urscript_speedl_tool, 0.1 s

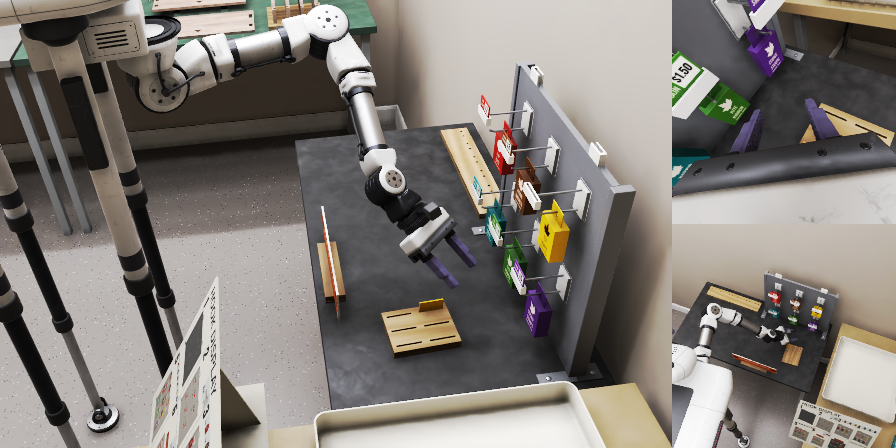R 201 922 999, 63 62 -46, -63 7 -77, 58. Base. Camera 1769, -3 62 78, 100 5 0

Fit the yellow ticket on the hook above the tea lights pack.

speedl(in_tool([-0.095, 0.001, -0.029, -0.55, -0.10, 0.45]), a=5)
rq_move(121)
set_base([0.000, 0.000, 0.00])
